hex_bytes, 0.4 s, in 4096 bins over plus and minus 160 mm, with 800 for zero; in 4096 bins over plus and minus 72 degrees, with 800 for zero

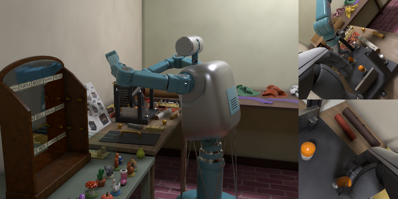R -61 561 2335, 30 95 -7, -92 31 23, 19, tips 16 29 124, 24 63 125, 6 63 125. L -156 392 2113, 0 100 -1, -49 0 -87, 52, tips 15 -14 124, 24 -80 125, 7 -80 125. Base. Camera 644, 0 22 98, 100 0 0

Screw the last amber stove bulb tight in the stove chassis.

8168017FF7FA7084D5C0F7F776082D80684E80E80185A81A800800800800800800752800800800800800800800800800800800800
